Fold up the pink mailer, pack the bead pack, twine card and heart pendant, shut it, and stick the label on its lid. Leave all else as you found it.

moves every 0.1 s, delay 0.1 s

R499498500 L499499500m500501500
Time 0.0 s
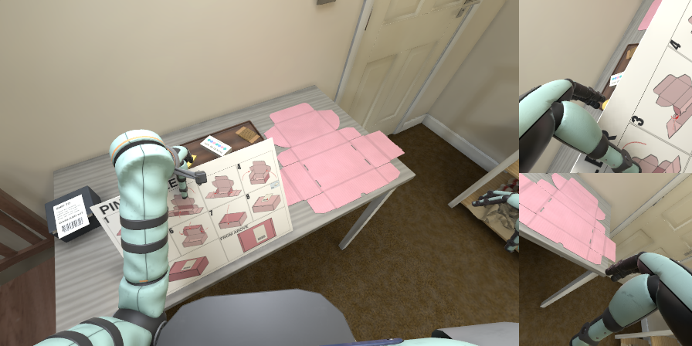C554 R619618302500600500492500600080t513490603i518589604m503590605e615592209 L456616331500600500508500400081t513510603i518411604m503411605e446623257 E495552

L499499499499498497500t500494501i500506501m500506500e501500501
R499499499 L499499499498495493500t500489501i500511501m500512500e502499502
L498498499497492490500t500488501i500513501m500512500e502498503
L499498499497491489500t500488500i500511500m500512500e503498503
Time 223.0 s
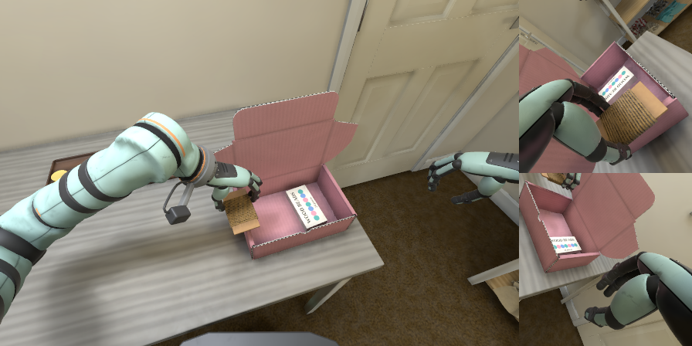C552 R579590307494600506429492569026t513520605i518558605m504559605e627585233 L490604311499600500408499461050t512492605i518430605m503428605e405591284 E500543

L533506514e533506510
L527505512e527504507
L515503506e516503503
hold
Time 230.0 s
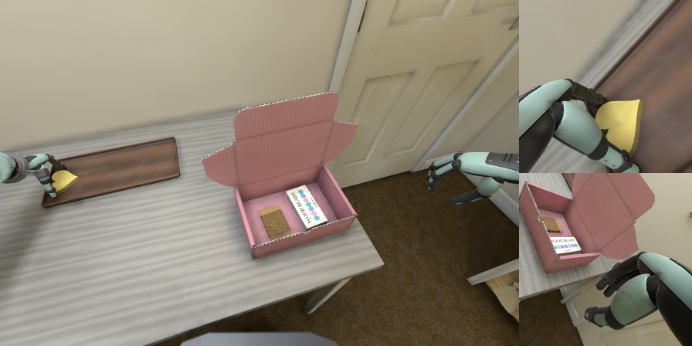C552 R580590308494600506429492569026t513520605i518558605m504559605e627585233 L364632343500600500530500404081t513510603i518415605m504410605e376591248 E500543

Lt500489501i500509500m500513500
Lt500491501i500505499m500502500
Lt500496502i500497500m500499500
Lt500492502i500501501m500499500
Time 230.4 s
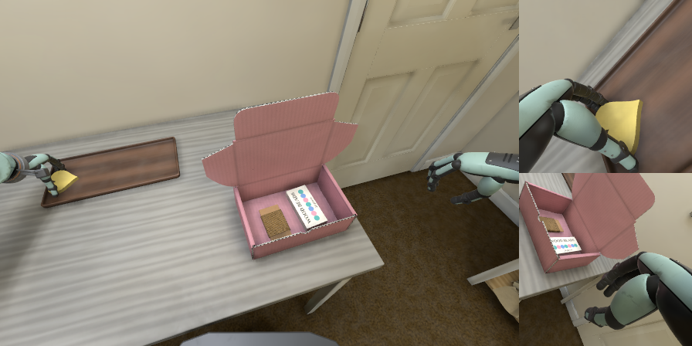C552 R580590308494600506429492569026t513520605i518558605m504559605e627585233 L364632343500600500530500404072t513504605i518420605m504418605e376591248 E500543

Lt500490501i499507502m500503500
Li499509502
Lt500491501i500510502m500506501
Lt500491501i500510501
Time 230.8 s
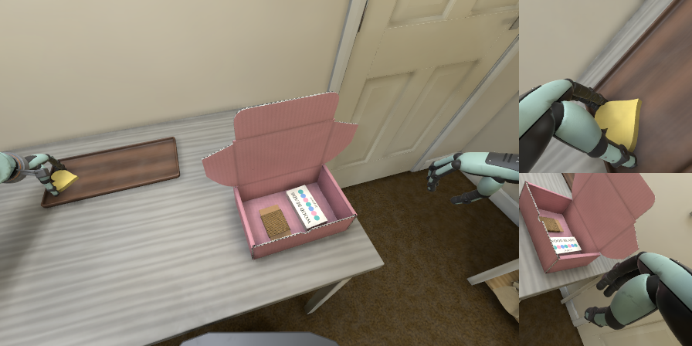C552 R580590308494600506429492569026t513520605i518558605m504559605e627585233 L364632343500600500530500404070t513501606i518419607m504418605e376591248 E500543

hold
Lt500490501m500504500
Li499508501
hold
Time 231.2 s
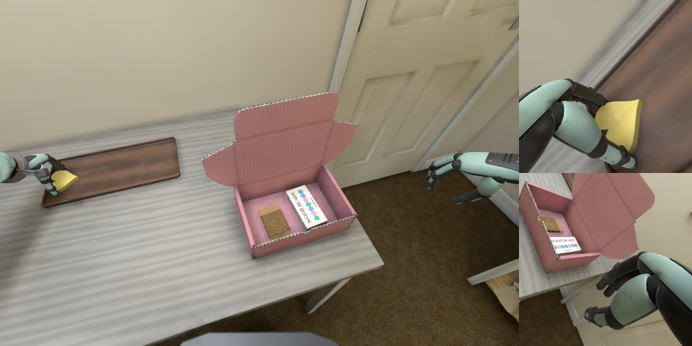C552 R580590308494600506429492569026t513520605i518558605m504559605e627585233 L364631344500600500530500404070t512502605i518421606m504419606e376591248 E500543

hold
L500484499
L500467499
L501454499
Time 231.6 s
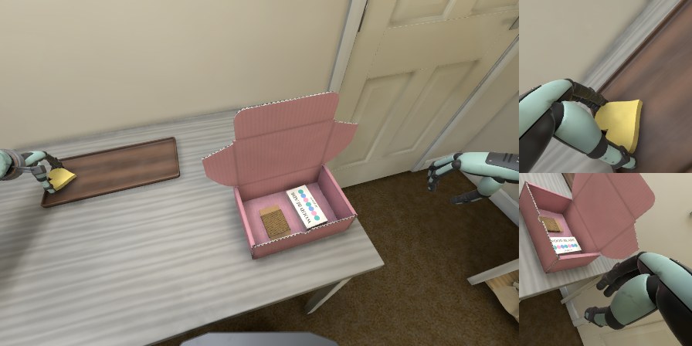C552 R580590307494600506429492569026t513520605i518558605m504559605e627585233 L364627343500600500530500404069t512502605i518420606m504419605e375590248 E500543

L503447499500501500500
L514449496500503500500
L529457492500505500500
L548473488500508500500e496493497
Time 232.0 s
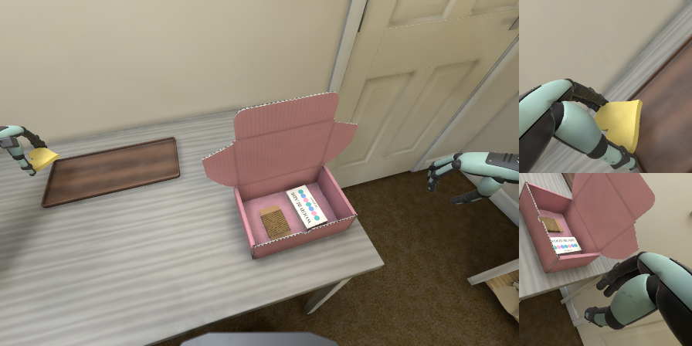C552 R580590307494600506429492569026t513520605i518558605m504559605e627585233 L371604342499600500526500403069t512502605i518420606m504419605e370578248 E500543

L563488484500511499500e500502497
L569496482500512499500e502504500
L570499482499512499500e503504506
L571500482499512499500e505505513
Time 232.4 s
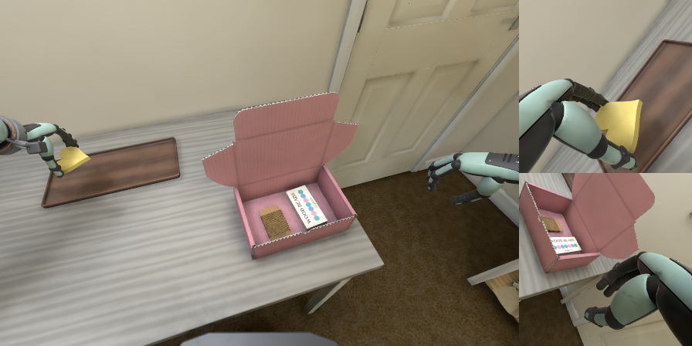C552 R580590308494600506429492569026t513520605i518558605m504559605e627585234 L396601336499600501511501401069t512502605i518420606m503419605e370579247 E500543

L571499482500512499500e508506518
L571499482500513499500e512507524
L570499482499513498500e517509530
L570499482499512498500e522510535
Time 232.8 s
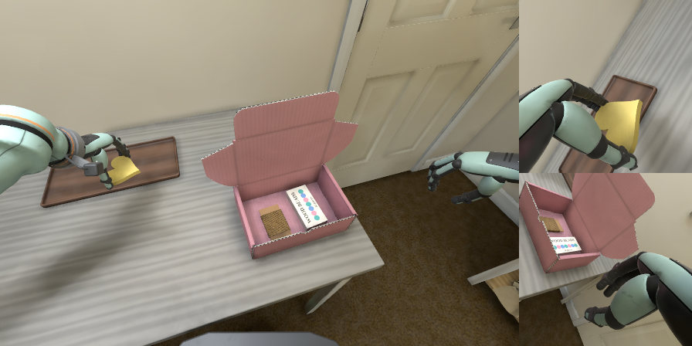C552 R579590307494600506429492569026t513520605i518558605m504559605e627585233 L431601327499600500491500400069t512502605i518420606m503419605e375581258 E500543

L571499482500512499500e528510539
L571498482500512499500e534510541
L571498482499512499500e540509542
L570499482499512499500e546508541
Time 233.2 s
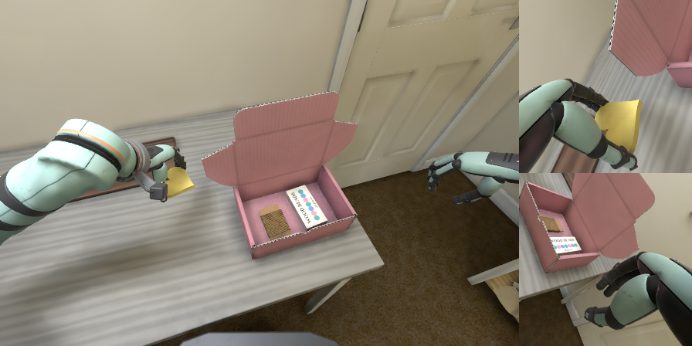C552 R579590307495600506429492570026t513520605i518558605m504559605e627585233 L458602321499600500476500403069t512502605i518420606m503419605e385585271 E500543

L568499483500512499500e550508537
L560500487500509499500e548507529
L551501491500506499500
L545503493
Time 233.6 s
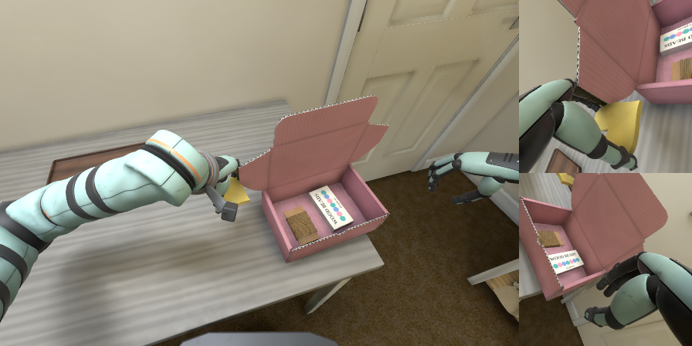C552 R579590307494600506429492570026t513520605i518558605m504559605e626585233 L488603315499600500461500408069t512502605i517421607m503419605e410587290 E500543

L542505496500502499500
L536505498
L529504498t502489501
L516502499
